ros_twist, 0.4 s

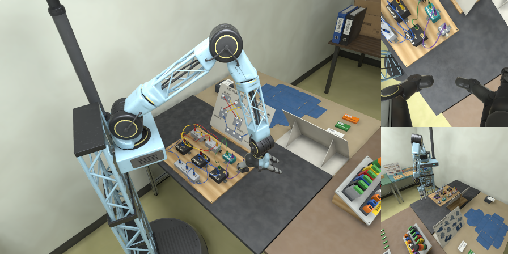R 589 -143 254, 5 27 -96, 96 -27 -3, 45, tips 0 -35 158, 30 125 157, 0 33 160, -30 125 157. Camera 100 -960 1393, 17 74 -66, 94 -32 -11

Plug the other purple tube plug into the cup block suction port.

twist: {linear: {x: -0.034, y: -0.088, z: 0.002}, angular: {x: -0.36, y: 0.42, z: -0.57}}
gripper: {position: 0.046}
thumb: {thumb_x: 0.000, thumb_y: 0.000, thumb_z: 0.000}
index: {index_x: 0.000, index_y: 0.000, index_z: 0.000}
middle: {middle_x: 0.000, middle_y: 0.000, middle_z: 0.000}
ring: {ring_x: 0.000, ring_y: 0.000, ring_z: 0.000}
